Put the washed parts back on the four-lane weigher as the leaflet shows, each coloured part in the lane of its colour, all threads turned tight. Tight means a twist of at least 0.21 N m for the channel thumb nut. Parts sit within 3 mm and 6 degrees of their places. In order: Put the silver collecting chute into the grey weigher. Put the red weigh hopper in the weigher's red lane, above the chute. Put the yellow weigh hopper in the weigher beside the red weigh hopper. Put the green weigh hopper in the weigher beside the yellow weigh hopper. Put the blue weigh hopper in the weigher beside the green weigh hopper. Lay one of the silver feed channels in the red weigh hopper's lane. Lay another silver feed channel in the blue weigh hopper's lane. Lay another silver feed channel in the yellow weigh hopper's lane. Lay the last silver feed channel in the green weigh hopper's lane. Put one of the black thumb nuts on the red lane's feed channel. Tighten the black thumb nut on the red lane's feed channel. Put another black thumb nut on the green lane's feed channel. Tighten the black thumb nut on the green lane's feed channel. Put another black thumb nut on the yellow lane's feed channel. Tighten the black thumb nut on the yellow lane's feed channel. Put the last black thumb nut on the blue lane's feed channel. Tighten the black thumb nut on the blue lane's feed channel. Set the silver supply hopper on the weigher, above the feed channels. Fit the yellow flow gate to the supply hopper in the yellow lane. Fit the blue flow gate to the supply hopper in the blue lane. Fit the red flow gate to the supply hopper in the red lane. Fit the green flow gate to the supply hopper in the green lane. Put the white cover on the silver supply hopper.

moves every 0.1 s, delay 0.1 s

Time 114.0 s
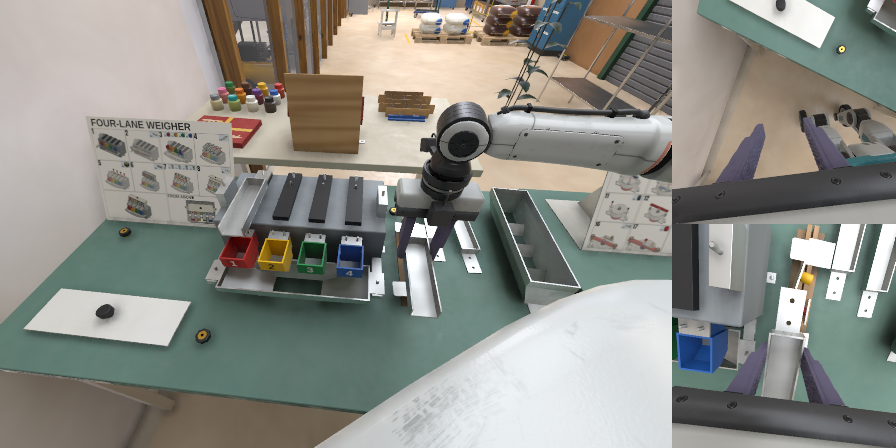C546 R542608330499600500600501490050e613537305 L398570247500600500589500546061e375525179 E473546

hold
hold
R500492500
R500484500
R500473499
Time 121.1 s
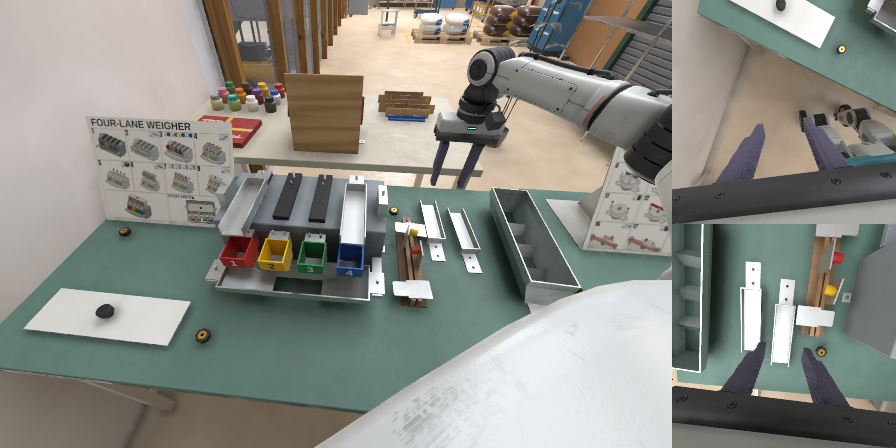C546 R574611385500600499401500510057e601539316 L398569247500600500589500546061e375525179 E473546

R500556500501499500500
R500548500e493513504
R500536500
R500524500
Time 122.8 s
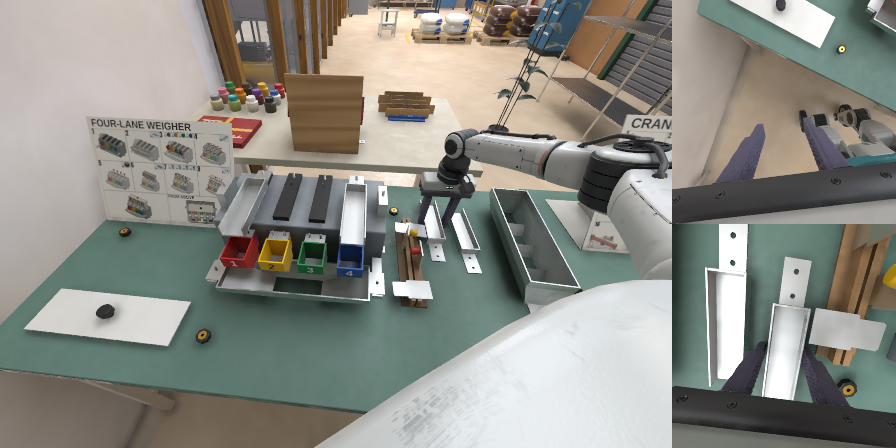C546 R574644385500600500400500509057e596551318 L398570247500600500589500546061e375525179 E473546

hold
hold
R500500501500500500496
hold
R500500500
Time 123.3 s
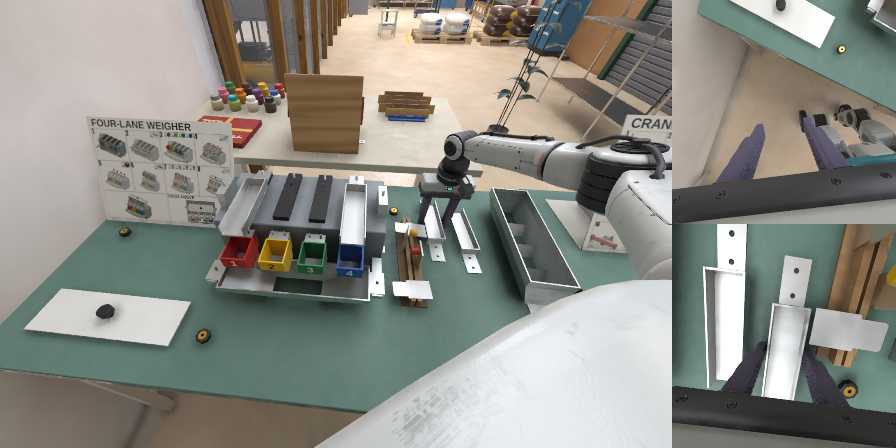C546 R574644385500600500400500509057e596551318 L398570247500600500589500546061e375525179 E473546

hold
hold
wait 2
R500500500500500500496
hold
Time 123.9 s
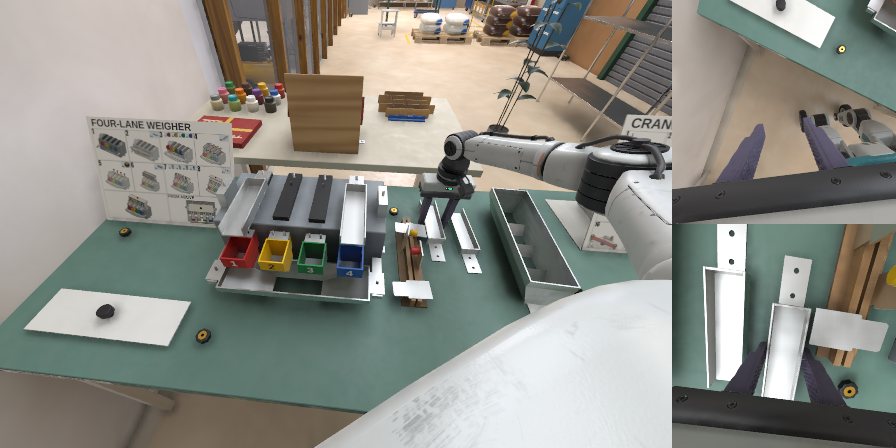C546 R574644385500600500400500509050e596551318 L398570247500600500589500546061e375525179 E473546

R500500500500500500496
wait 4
R500492500
R500483500
R500471500
R500461500
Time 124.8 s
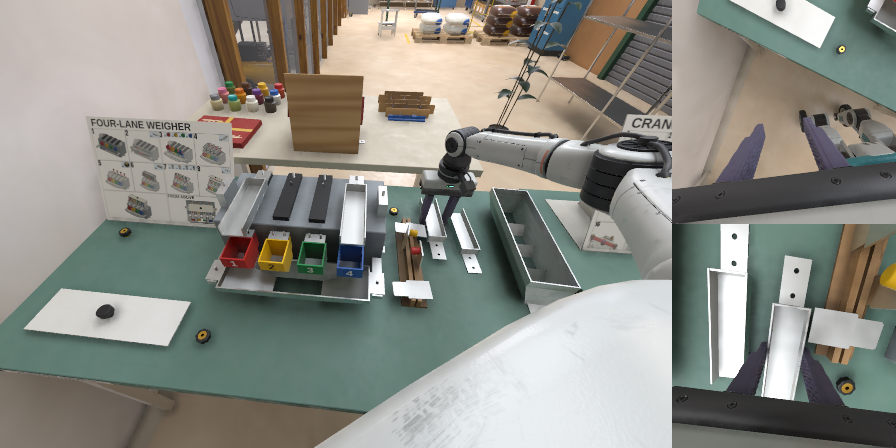C546 R574639385500600500400500509050e598548317 L398570247500600500589500546061e375525179 E473546

R500450500e510481496
R499443500e508478497
R500439500
R500438500
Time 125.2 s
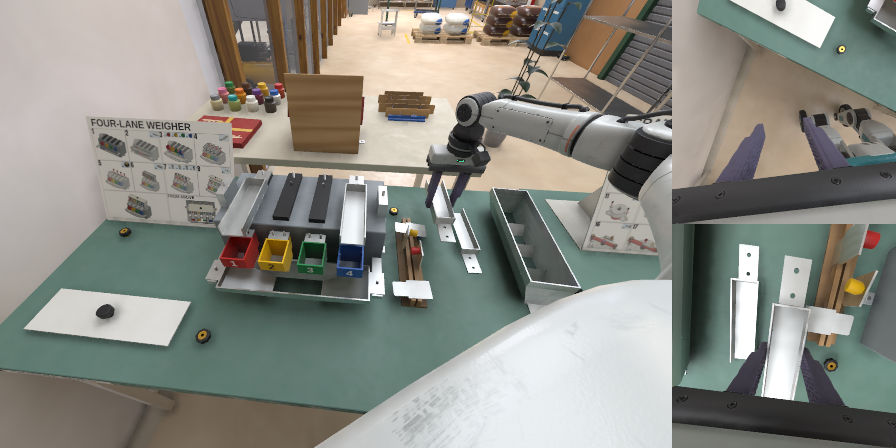C546 R574617385500600500400500509050e602540315 L398570247500600500589500546061e375525179 E473546

R499438499
R496439499500502500500
R487444496500511499500
R477453494500520499500e490483505
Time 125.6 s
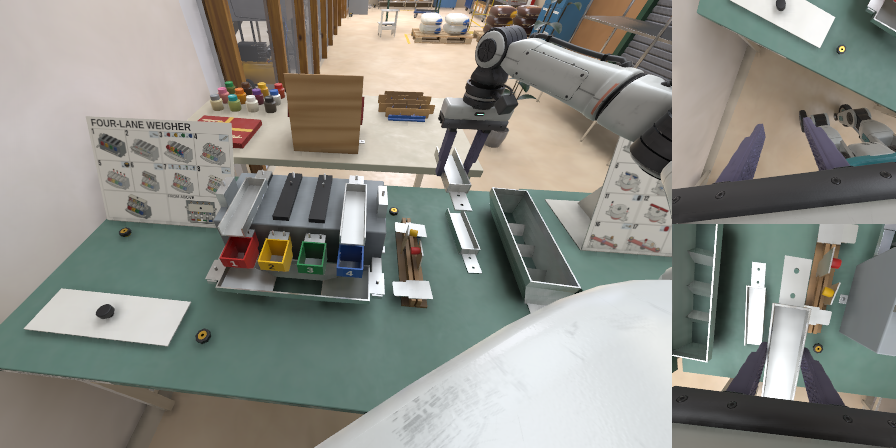C546 R572590385500600500401500513050e601533316 L398570247500600500589500546061e375525179 E473546

R468472492500528500500
R463490490499532501500
R462501489499533500500
R462503489500534500500
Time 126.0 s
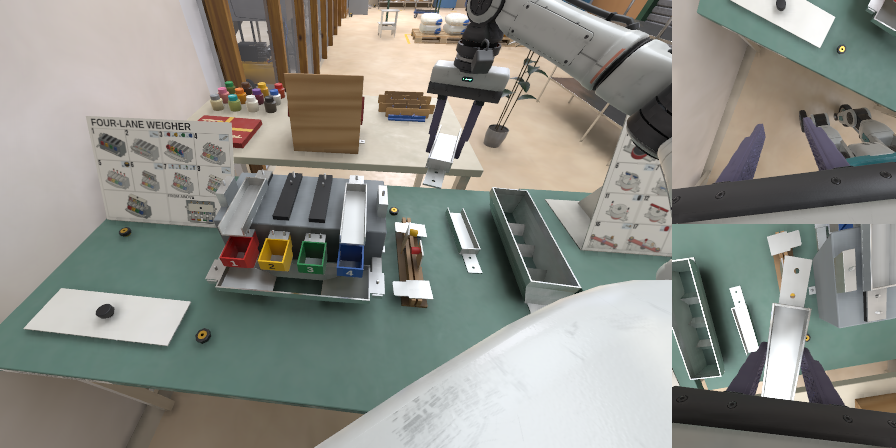C546 R558580381500600500415500553050e596530319 L398570247500600500589500546061e375524179 E473546

R461503489500534500500
R461502489500534501500e486498507
R461503489500534501500e484497508
R462502490500535501500e483497508
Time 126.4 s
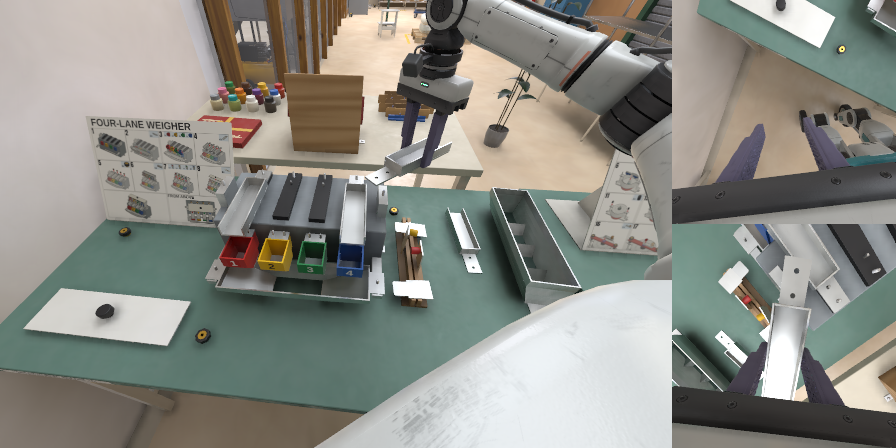C546 R541581376500600500452500588050e590529322 L398569247500600500589500546061e375524179 E473546

R462502489499535500500
R462503489500534500500
R462503489500534501500
R462502489500534501500
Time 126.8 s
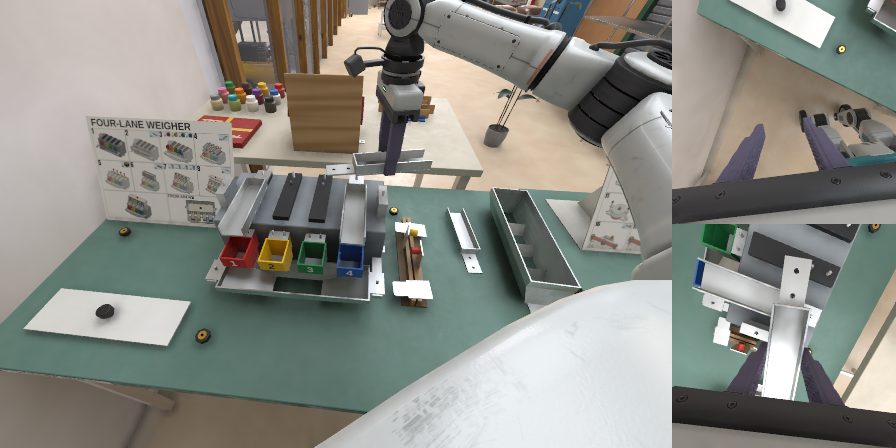C546 R525583371501600500502500600050e581529326 L398570247500600500589500546061e375525179 E473546

R462502489500534500500
R462502490500534500500
R461502490500534501500e474497505
R462503489500534501500e474496504
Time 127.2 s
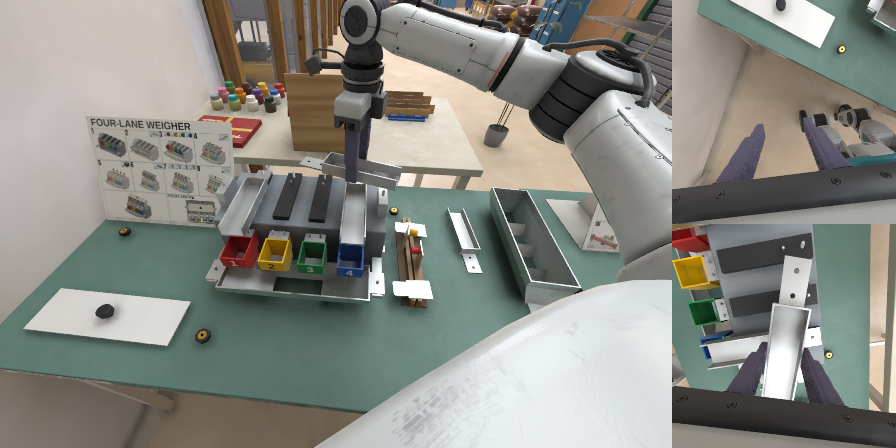C546 R508584367500600500551500586050e569529329 L398570247500600500589500546061e375524179 E473546

R462502489500534500500
R462502489500534500500
R462502490500534501500
R462503490500534501500
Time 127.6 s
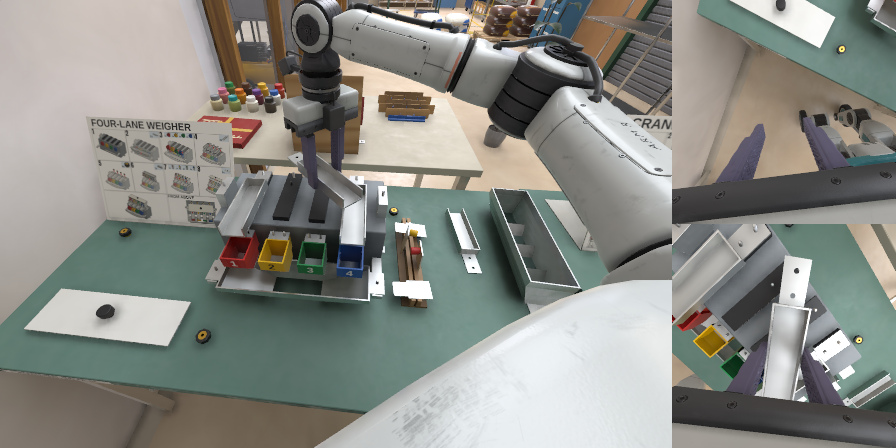C546 R491585362501600500587500549050e556529330 L398570247500600500589500546061e375525179 E473546

R463503489500533500500
R465503490500531500500e470497496
R471505492500526501500
R479509495501519501500
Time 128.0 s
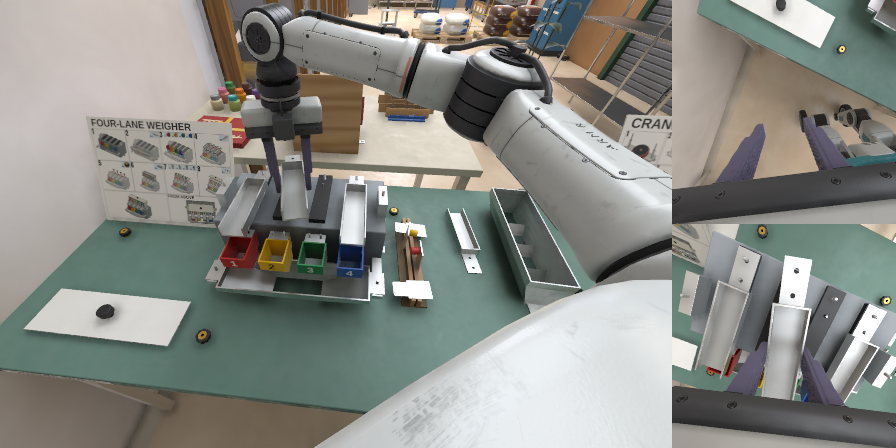C546 R475587358500600499600500504050e543529328 L398570247500600500589500546061e375525179 E473546

R490513497500510500500
R497513499500503500500
R500508500
hold
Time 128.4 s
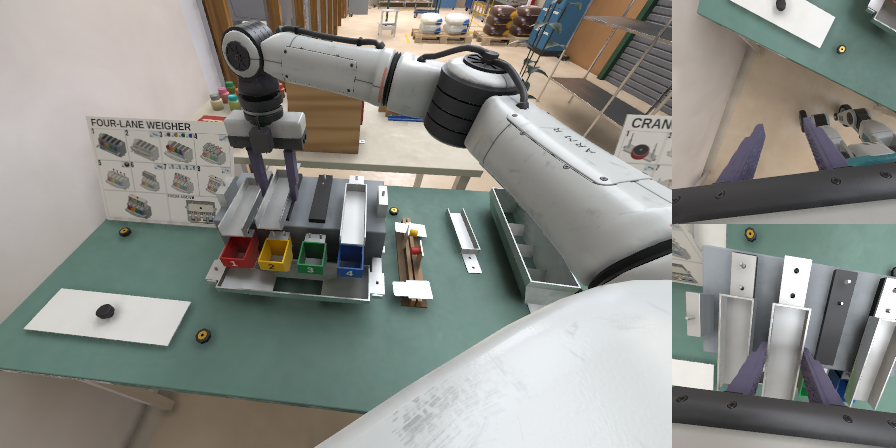C546 R471592357500600500600500490050e540531328 L398570247500600500589500546061e375525179 E473546

R500499500
hold
hold
R500501500500501500500
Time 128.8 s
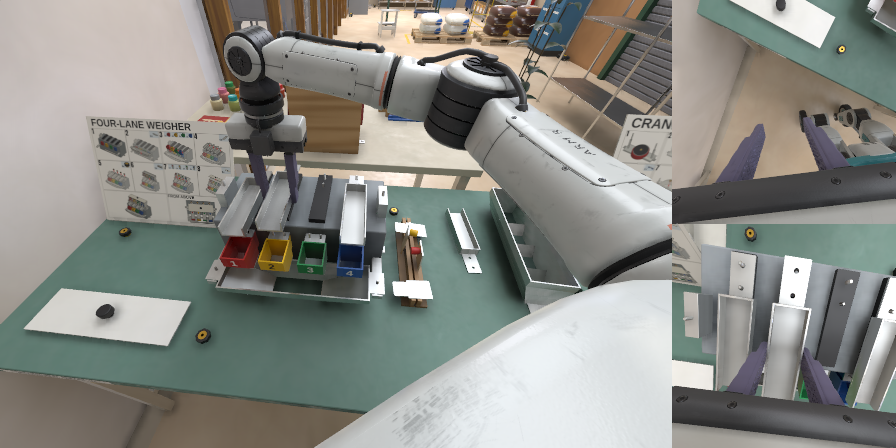C546 R471592357500600500600500490050e540531328 L398570247500600500589500546061e375525179 E473546

R500503500
R500504500501500499500
R500504500
R500504500500500500500
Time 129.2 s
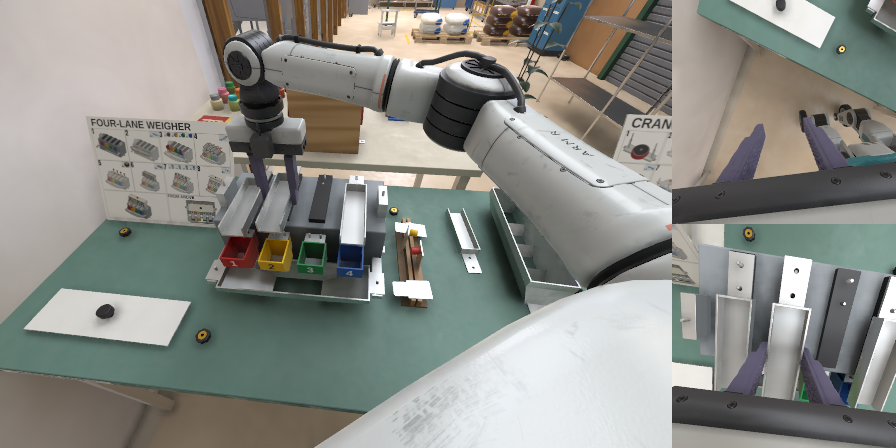C546 R471594357501600501599499490050e540532328 L398570247500600500589500546061e375525179 E473546

R500505500
R500505501
R500506500
R500506500
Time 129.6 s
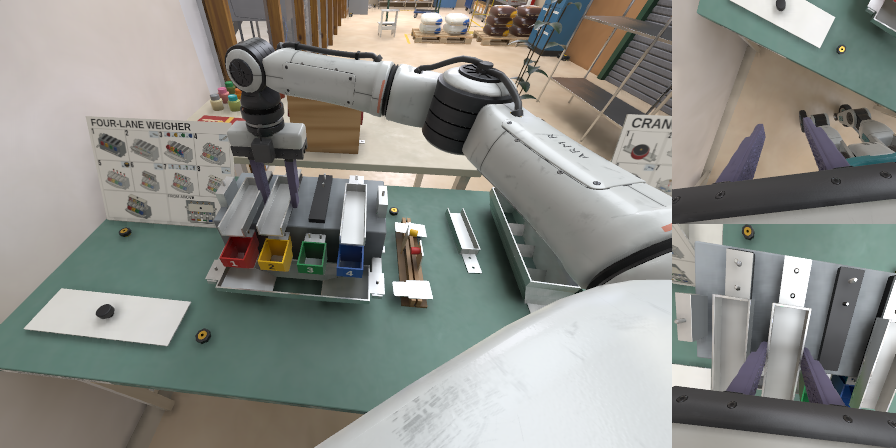C546 R471597357501600500599500490050e540533328 L398570247500600500589500546061e375525179 E473546

R501506500
R501504500
hold
hold
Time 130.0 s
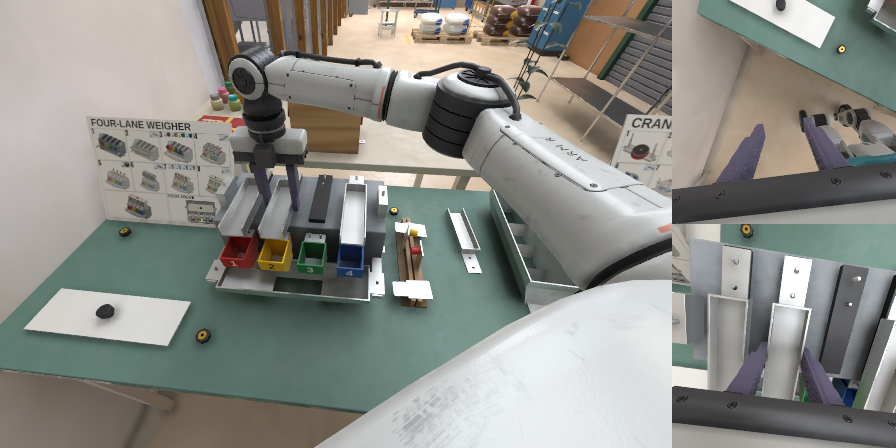C546 R471599357500600500599500490050e541534328 L398570247500600500589500546061e375525179 E473546

R500500500500500500511
hold
hold
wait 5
R500492500500500500496
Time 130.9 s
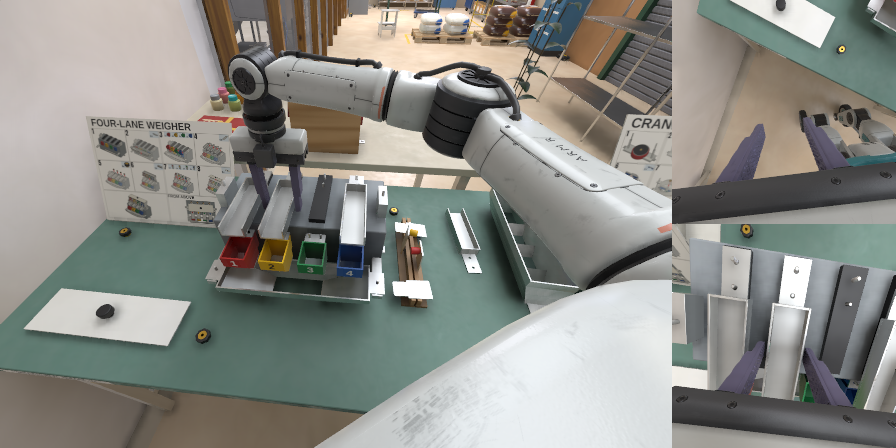C546 R471599357500600500599500490061e541534328 L398570247500600500589500546061e375525179 E473546

R501483500500499500500
R506474500500495500500
R515471501500489500500
R531478503500477500500e531487503
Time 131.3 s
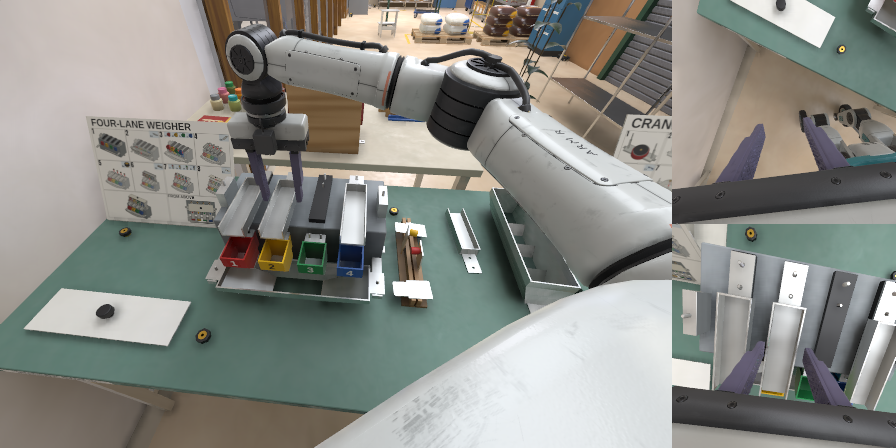C546 R474589357500600501600500498057e544530329 L398570247500600500589500546061e375525179 E473546

R545488503500467500500
R551493504500463499500
R551493504499461499500
R551494504499461499500
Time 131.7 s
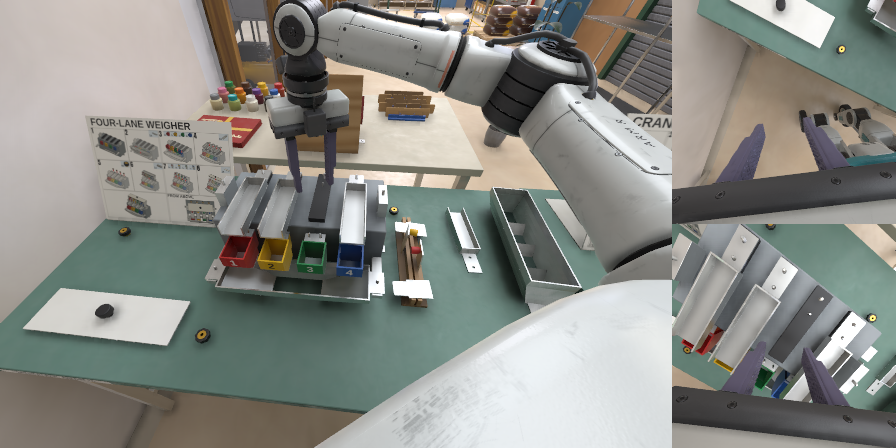C546 R495584359500600501587500550057e563528329 L398569247500600500589500546061e375524179 E473546

R552495503499461500500
R552497503500461500500e545502490
R552499504500461499500e541501488
R551500504500461499500e538501486
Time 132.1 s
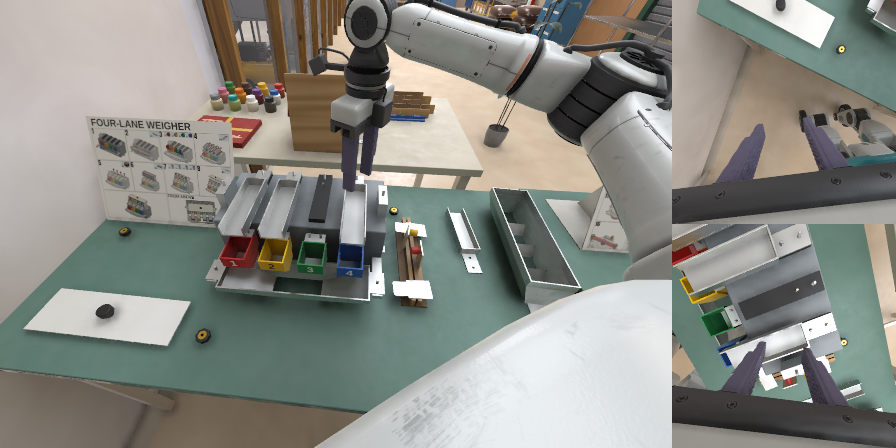C546 R518583360499600501545499590057e583530325 L398570247500600500589500546061e375525179 E473546

R551501504500461499500
R551502504500461499500
R551503504500461499500
R551504504500460499500
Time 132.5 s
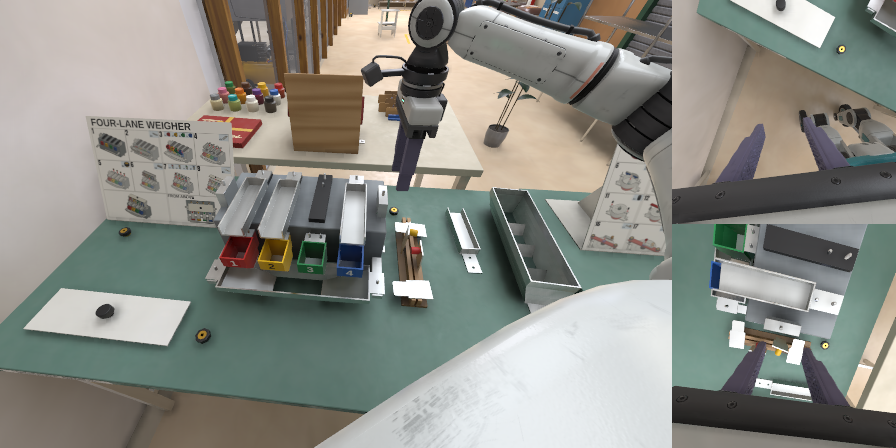C546 R540583362499600501487499599057e599532317 L398570247500600500589500546061e375525179 E473546

R552505504500460499500
R552507504500461499500
R551508504500461500500
R551509503500461500500
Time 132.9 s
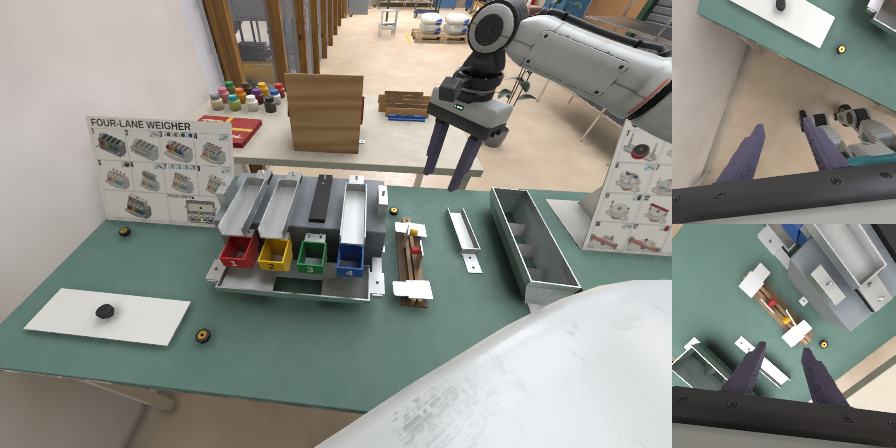C546 R563586363499600500434499575057e611534307 L398570247500600500589500546061e375525179 E473546

R552511504500461499500
R551516504500461499500
R549523504500462499500
R539537503500469500500
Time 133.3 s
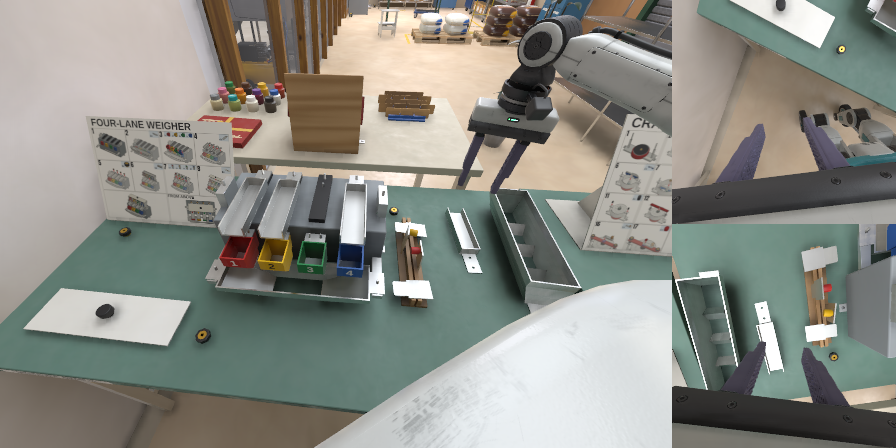C546 R585593365500600500404500527057e619536299 L398570247500600500589500546061e375525179 E473546

R527550502500478500500
R515558501501488499500
R505560501
R500556500
